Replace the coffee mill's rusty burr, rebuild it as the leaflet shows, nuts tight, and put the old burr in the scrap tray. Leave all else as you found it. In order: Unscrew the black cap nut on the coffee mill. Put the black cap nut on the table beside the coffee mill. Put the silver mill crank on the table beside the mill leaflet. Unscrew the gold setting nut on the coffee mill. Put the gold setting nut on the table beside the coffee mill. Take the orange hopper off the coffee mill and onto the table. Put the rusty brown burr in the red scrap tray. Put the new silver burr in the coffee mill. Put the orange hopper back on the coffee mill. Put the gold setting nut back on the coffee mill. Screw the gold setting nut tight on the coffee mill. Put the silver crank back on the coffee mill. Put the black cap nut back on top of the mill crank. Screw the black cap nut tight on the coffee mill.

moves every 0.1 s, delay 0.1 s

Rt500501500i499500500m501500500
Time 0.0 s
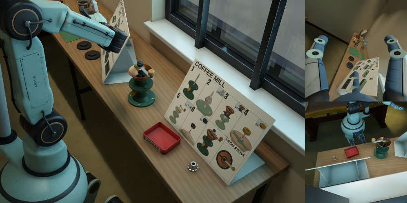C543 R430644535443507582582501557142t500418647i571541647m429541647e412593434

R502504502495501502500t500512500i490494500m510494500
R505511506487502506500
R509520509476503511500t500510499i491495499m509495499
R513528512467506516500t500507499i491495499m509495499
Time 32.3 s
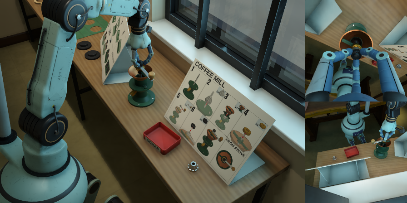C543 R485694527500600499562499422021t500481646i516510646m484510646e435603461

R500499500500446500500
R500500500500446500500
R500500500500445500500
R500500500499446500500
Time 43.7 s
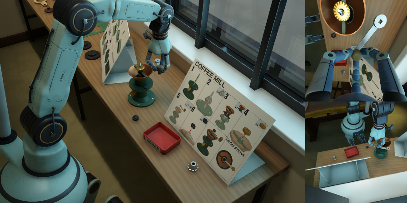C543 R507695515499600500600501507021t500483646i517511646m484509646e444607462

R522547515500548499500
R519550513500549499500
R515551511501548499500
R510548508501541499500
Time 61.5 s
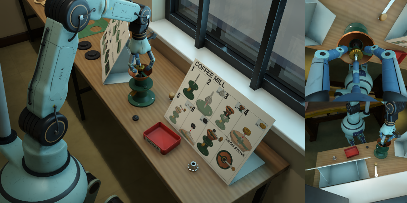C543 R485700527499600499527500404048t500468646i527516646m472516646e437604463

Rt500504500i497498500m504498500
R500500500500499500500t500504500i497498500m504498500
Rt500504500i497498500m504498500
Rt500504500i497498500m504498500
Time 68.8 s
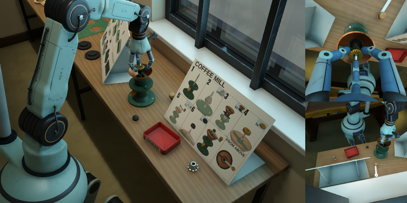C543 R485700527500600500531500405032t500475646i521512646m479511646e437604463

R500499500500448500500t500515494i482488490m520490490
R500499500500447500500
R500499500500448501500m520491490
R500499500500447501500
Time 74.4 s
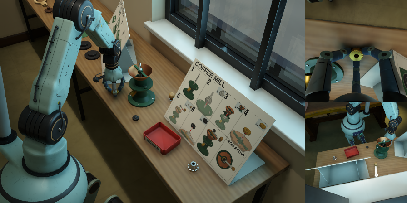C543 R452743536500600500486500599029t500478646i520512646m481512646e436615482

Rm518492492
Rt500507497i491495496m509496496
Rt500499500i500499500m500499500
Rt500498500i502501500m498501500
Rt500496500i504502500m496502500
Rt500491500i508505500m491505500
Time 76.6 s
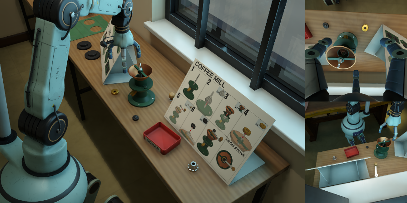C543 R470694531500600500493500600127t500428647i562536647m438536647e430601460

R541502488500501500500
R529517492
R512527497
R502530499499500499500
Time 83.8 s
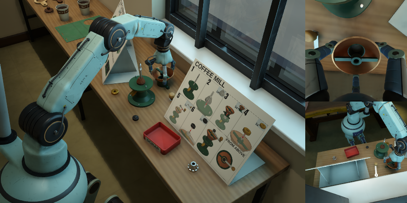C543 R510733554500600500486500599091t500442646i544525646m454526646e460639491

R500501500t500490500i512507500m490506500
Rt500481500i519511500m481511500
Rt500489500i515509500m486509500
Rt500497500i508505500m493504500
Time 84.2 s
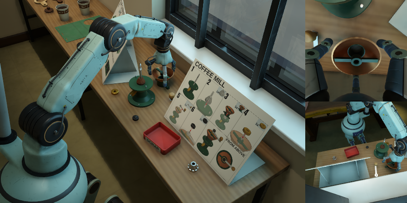C543 R510733554500600500486500599124t500426647i558533647m440534647e460639491

Rt500503500i502501500m500501500
Rm501500500
hold
hold
R500497500
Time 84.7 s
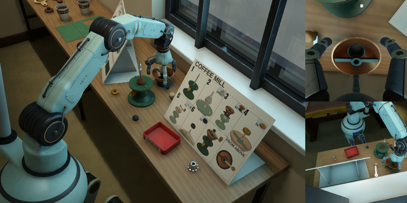C543 R510733554500600500486500599128t500428646i563536647m438536646e460639491

R500490500
R500483500
R500478500
R497468497499500500500t500512500i490495500m511494500
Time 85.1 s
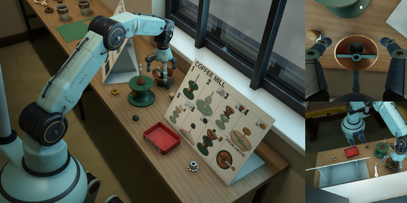C543 R510728554500600500486500599128t500428646i563536647m438536646e459638490

R492458492498501500500
R484453484496503500500i490495500m510494500
R475452475494504500500t500505500i490494500m510494500
R468455468492505500500t500504500i490494500m511494500
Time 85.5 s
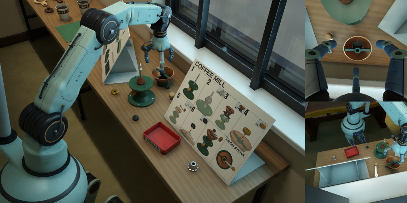C543 R505710549500600496489504599104t500439646i552531647m449530647e455629486

R465460464492505500500t500505500i490494500m510494500
R463467463493504500500t500507500i490494500m510494500
R463477463494503500500t500508500i490494500m510494500
R472499472496502500500t500509500i490494500m510494500
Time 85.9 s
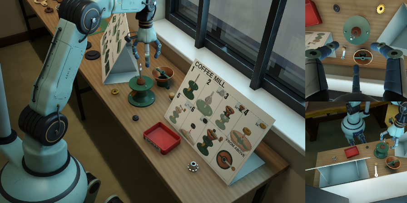C543 R490694533501599487496513599080t500447646i540523647m461522647e443612474

R487527487t500510500i489494500m510494500
R497542497498501501500t500512500i495497500m504497500
R501542500t500512500i495497500m504498500
R500533500t500505500i498499500m501499500
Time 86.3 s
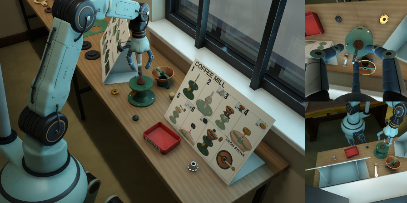C543 R485705527501599484498516599056t500460647i530517647m471517647e440609470

R500524500t500502499i492496498m507496498
R500515500t500505500i499499500m501500500
Rt500503499i497498499m503499499
Rt500503501i502501501m498501501
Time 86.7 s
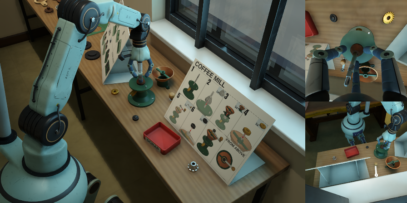C543 R485714527500599483498517599046t500466646i525515646m475515646e442612474

hold
R500500500
R500505500t500501500
R500512500501499500500
R500516500
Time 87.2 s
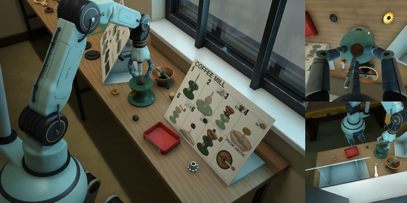C543 R485715527501599484498516599046t500468647i527515647m473515647e442612474

R500515500
R500511500
Rt500506500i496498501m504499501
Ri496499501m504499501
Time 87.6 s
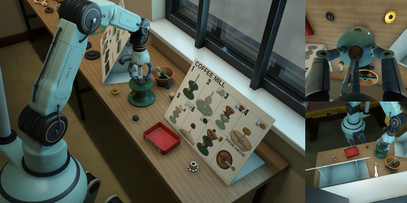C543 R485719528501599485497515599045t500468647i526514646m473514646e443613475

Rt500506500
Rt500500499i496499500m505499500
Rt500499499i496499500m505499500
Rm505499500
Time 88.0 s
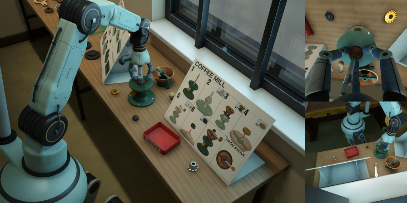C543 R485719528501599485497515599038t500473647i523512646m476513646e443613475

Rt500503499i497500499m503499499
Rt500510497i490496496m510495496
Rt500515495i483492493m517491492
Rt500515494i482490491m518490491
hold
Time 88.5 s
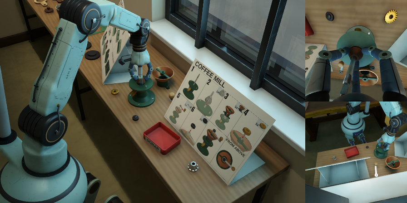C543 R485719528501599485497515599033t500474646i521512645m479512646e443613475

R500507499i483490492
R500503499
R500500499
R500496500
R500491500
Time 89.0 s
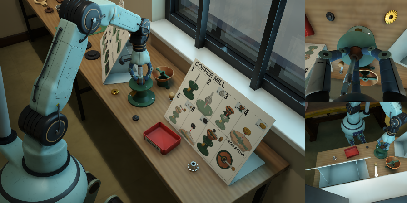C543 R485719528501599484497516599033t500475646i521512645m479512646e443613475

R500484500
R500479500
R500477500
R500476500
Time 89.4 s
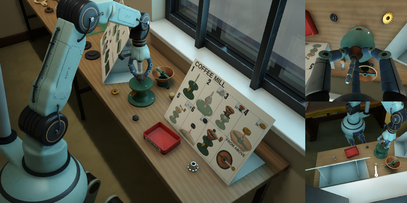C543 R485711528501599485497516599033t500475646i521512645m479512646e442611473

R499477500
R500476500
R500476500
R500478500
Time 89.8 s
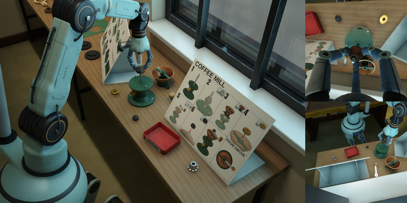C543 R485701527501599485497515599033t500475646i521512645m479512646e440609470

R500480500
R500486500
R500494500
hold
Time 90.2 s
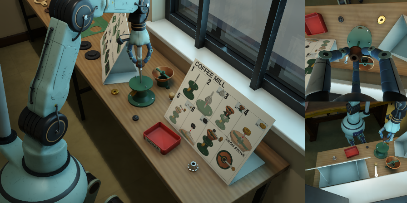C543 R485694527501599485497515599030t500475645i519511645m481511645e438607468

Rt500509497i490494495m511494495
Rt500505500i495498499m505498499
Rt500493506i507505508m492506508
Rt500494506m493505508
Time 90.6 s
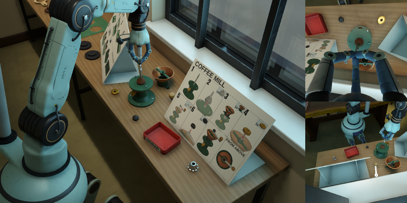C543 R485694527501599484497516599001t500489641i507503640m494503640e438607468

Rt500498504i504503505m496503505
Rt500505501i498499501m501499501
Rt500506500i496498500m504498500
Rt500505500i496498500
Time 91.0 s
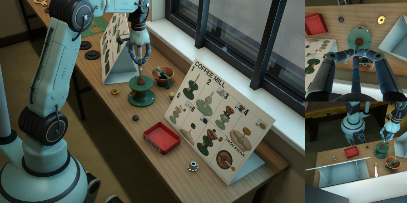C543 R485694527501599484497516599009t500487647i511506646m489506646e438607468

Rt500505500i496498500m504498500
Rt500503500i496498500m504498500
Rt500487499i510506500m490506500
Rt500473498i522513499m479512499
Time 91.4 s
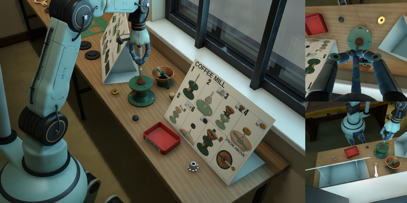C543 R485694527501599484497516599002t500490647i507504647m492505647e438607468

Ri521512499m479512499
Rt500489500i512507500m488507500
Rt500500501m496502501
hold
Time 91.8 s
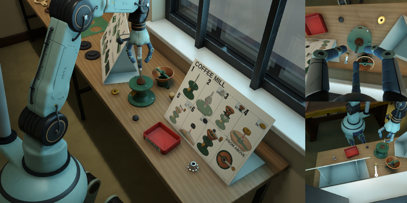C543 R485694527501599484497516599049t500466646i527516646m472516646e438607468

hold
hold
R500505500
R500515500
R500526500
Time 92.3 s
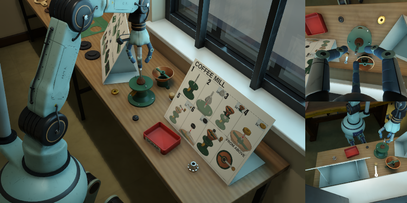C543 R485695527501599484497516599048t500468647i528516646m472516647e438607468

R500534500
R500537500
R500535500
R500528500
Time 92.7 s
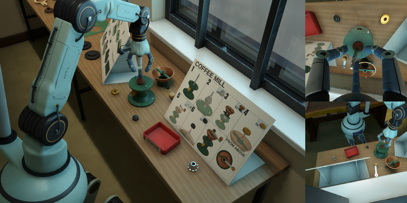C543 R485710527501599484497516599048t500468647i528516646m472516647e442611473

R500520500
R500515500
R500514500
R500511500
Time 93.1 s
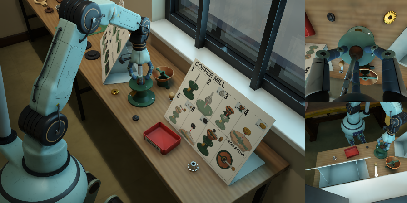C543 R485718528501599484497516599048t500468647i528516646m472516647e443613475

R500510499t500505500i497499501m504499501
Rm504499501
Rt500505500
Rt500501500i496499501m505499500
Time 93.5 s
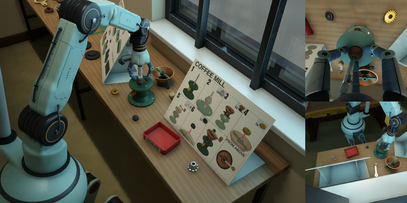C543 R485719528501599486497514599043t500471647i527514646m473514646e443613475

Rm505499500
Ri496499500m505499500
Ri496499501m501500501
Rm499501501
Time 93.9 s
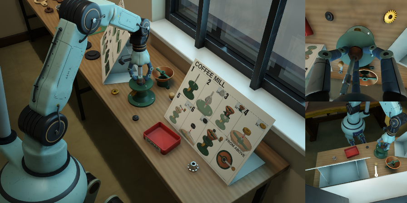C543 R485719528501599485497515599038t500472647i524513646m477512646e443613475

Ri496499501
Rm499501500
Rt500504499i497500499m503499499
Rt500510497i491496496m511495496
Rt500515494i484492492m518491492
R500507499t500516493i482490491m519490491
R500504499
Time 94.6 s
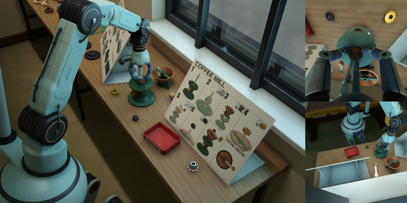C543 R485719528501599485497515599034t500474646i521512645m479512646e443613475

R500500499
R500497499
R500491500
R500484500
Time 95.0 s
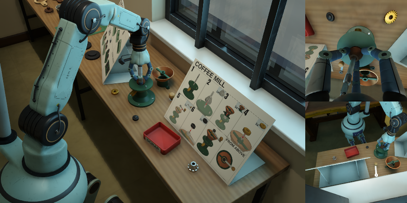C543 R485719528501599484497516599032t500475646i520511645m480513646e443613475

R500480500t500511496i487493494m514489493
R500479500t500503499i497498499m505496498
R500477500t500501501i500500502m501499501
R500476500t500504500i498498501m502499501
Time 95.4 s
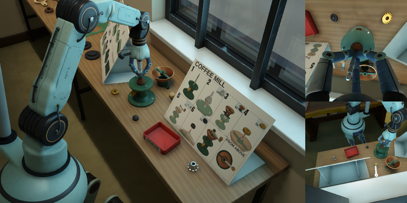C543 R485711528501599485497515599006t500485642i508505640m492505640e441611472

R500476500t500505499i496497499m504497499
R500477500t500507498i493496497m507496497
R500478500t500509497i492495496m508494496
R500480500t500509496i491494495m509494494
